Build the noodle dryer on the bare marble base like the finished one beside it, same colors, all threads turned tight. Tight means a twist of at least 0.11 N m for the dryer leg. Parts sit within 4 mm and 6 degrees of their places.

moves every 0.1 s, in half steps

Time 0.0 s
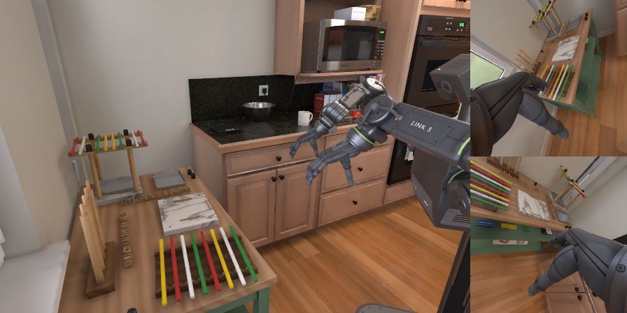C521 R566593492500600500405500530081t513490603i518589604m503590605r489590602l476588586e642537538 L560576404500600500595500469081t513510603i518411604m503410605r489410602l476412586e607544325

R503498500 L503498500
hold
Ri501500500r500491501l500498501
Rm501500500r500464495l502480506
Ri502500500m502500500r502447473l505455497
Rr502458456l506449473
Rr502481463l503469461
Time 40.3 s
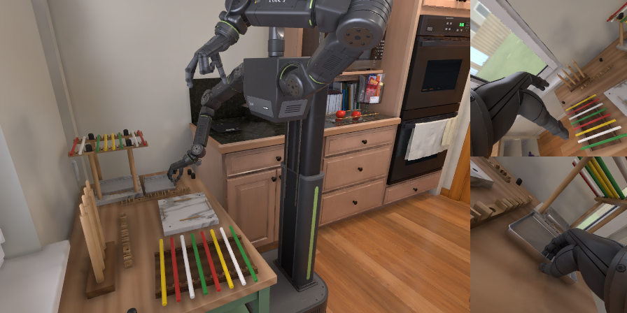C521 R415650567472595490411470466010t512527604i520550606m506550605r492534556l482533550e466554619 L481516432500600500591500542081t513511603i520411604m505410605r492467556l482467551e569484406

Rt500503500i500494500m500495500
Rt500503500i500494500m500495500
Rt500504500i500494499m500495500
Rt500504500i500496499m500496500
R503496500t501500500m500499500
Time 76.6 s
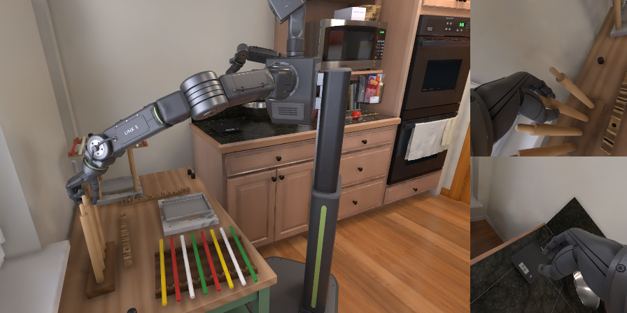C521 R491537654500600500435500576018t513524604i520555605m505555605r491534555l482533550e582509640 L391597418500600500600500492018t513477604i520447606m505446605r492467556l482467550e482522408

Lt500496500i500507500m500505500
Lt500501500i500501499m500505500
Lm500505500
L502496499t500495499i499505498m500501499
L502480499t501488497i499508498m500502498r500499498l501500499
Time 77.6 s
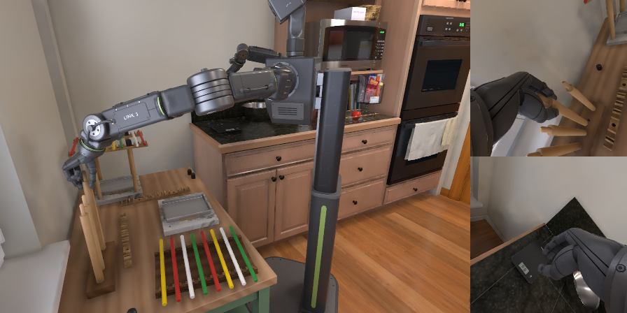C521 R491537654500600500435500576018t513524604i520555605m505555605r491534555l482533550e582509640 L392583419500600500599500487013t512477605i521452606m505451605r492466552l483467548e488519404

L597442593500532500500t503484495i497510496m499506497r500500498l500500498
L612468607502536499500r500500498l500500498
L617490613502538499500m500505498r500500498
L617500616502540499500
L616508619502542499500i498511496r500499498l500499499
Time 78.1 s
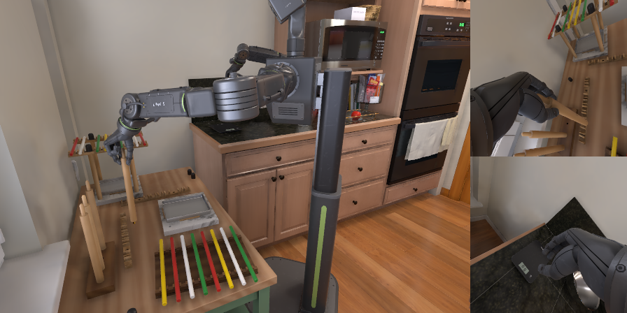C521 R491537654500600500435500576018t513524604i520555605m505555605r491534555l482533550e581509640 L415574442499600499592501461012t512476604i520451606m505451605r492467549l482467545e502522396

L613514621502542499500
L606516628502544499500
L595520634500544497500
L582520643502544496500i497512496r500499499l500499499
L570524648502542496500
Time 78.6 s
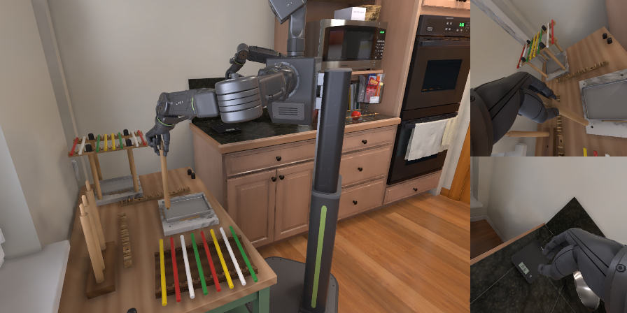C521 R492537654500600500435500576018t513524604i520555605m505555605r491534555l482533550e581509640 L436577469499600499575500434012t512476604i520451606m505451605r492466548l482466544e501522397

Re502500499 L563524651503542497500e400476556
L557526654502540499500
L556526652502538499500i498512495r499499499
L556530652502534499500
L553536646502530499500
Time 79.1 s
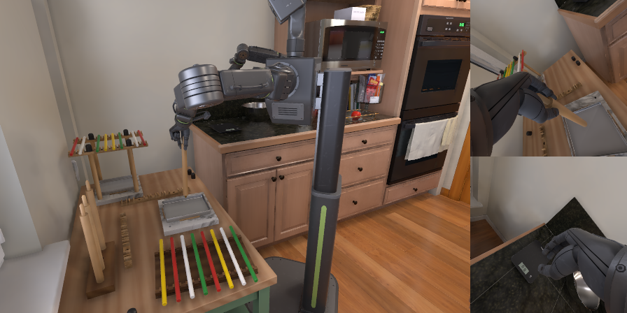C521 R491537654500600500435500576018t513524604i520555605m505555605r491534555l482533550e581509640 L448583502499600499553500415012t512476604i520452606m505451605r491464547l482465543e478517412

L549542632503524500500
L536548595503516500500
L524548556503510500500e462522561
L512536524e482514528
L508518506502502499500
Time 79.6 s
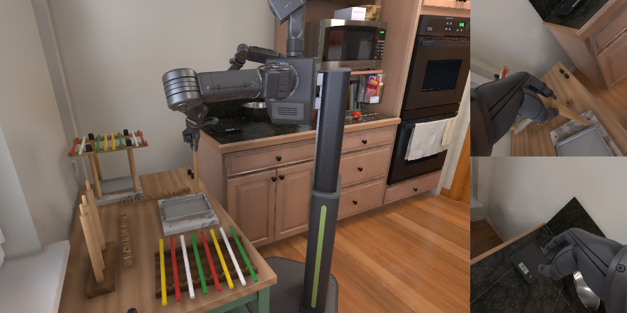C521 R491537654500600500435500576018t513524604i520555605m505555605r491534555l482533550e582509640 L455592522499600500542500409012t512476604i521452606m505451605r491464547l482465543e465520430

hold
hold
hold
hold
hold
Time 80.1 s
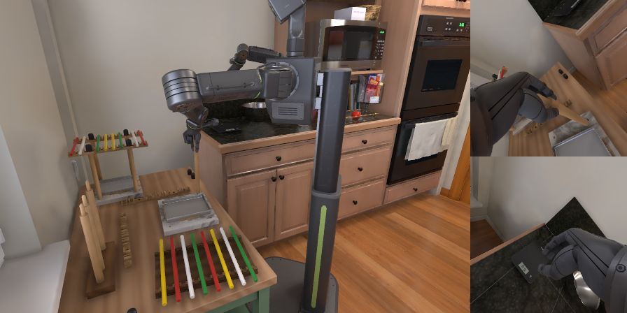C521 R491537654500600500435500576018t513524604i520555605m505555605r491534555l482533550e582509640 L455593522500600500542500409012t512476604i521452606m505451605r491464547l482465543e464521430

L502500496t504484495i497513495m500504498
L500500494
hold
hold
hold
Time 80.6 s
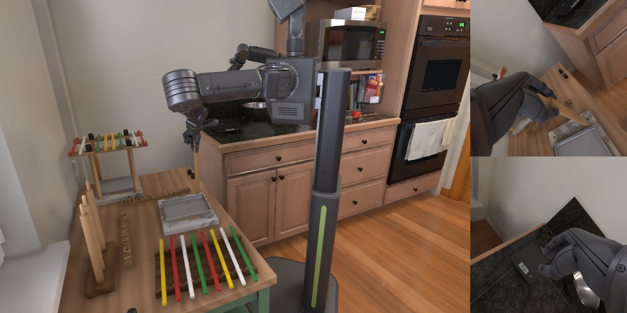C521 R491537654500600500435500576018t513524604i520555605m505555605r491534555l482533550e582509640 L455593521500600500542500409012t513476604i521452606m505451605r491464547l482465543e465521430

L502500499503500500500
L502502499506500498500
L503504497509500498500
L503504497509500498500
hold
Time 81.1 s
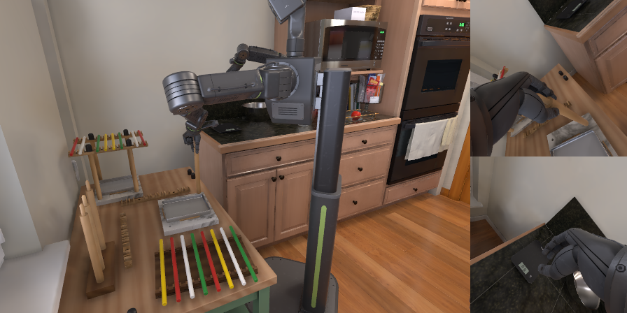C521 R491537654500600500435500576018t513524604i520555605m505555605r491534555l482533550e582509640 L455594522501600505542504409012t513476604i521452606m505451605r491464547l482465543e465522428

hold
hold
L503500500
hold
L503504500t503485496m500503499
L504506499
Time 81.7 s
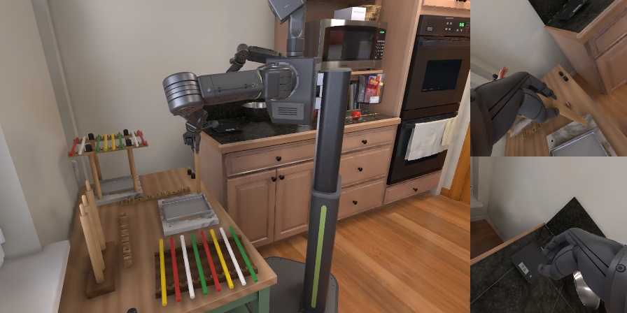C521 R491537654500600500435500576018t513524604i520555605m505555605r491534555l482533550e582509640 L455594522501600505542504409012t513476604i521452606m505451605r491464547l482465543e466523428

hold
hold
hold
L502502499
L500504497
L499506498
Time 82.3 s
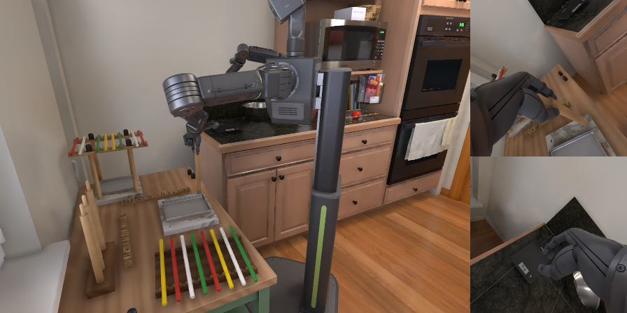C521 R491537654500600500435500576018t513524604i520555605m505555605r491534555l482533550e582509640 L455595522501600505542504409013t513477605i521452606m505451605r491464547l482465543e465524429

L497506497500506497500
L502504499500530497500
L504504499499558498500
L502502499500572500500e479430547
L499502498500570500500e486472530
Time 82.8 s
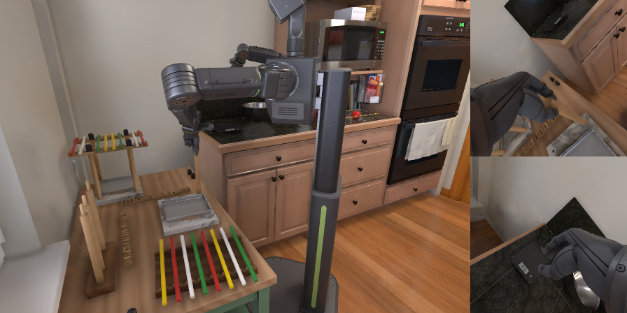C521 R491537654500600500435500576018t513524604i520555605m505555605r491534555l482533550e582509640 L455596522504600504516503401012t512476604i520452606m505451605r491464547l482465543e463516433

L499502498501566502500
L502502499500574500500
L502502499502588499500
L502502499502596499500m500502500
L502502499503598497500
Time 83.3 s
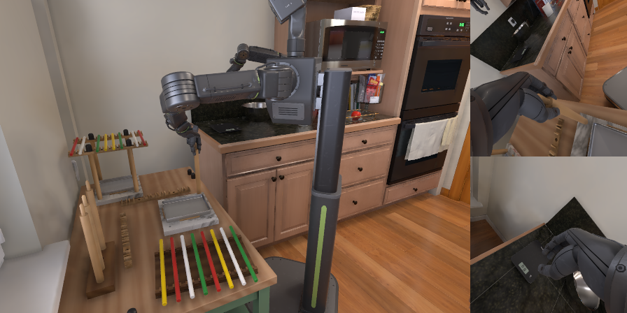C521 R492537654500600500435500576018t513524604i520555605m505555605r491534555l482533550e582509640 L455596522505600501466503406012t514477605i521452606m505452605r491464547l482465543e462524437

L502502499502576499500
L502502499502544499500e489512536
Lt500485495
hold
L500502497500502500500
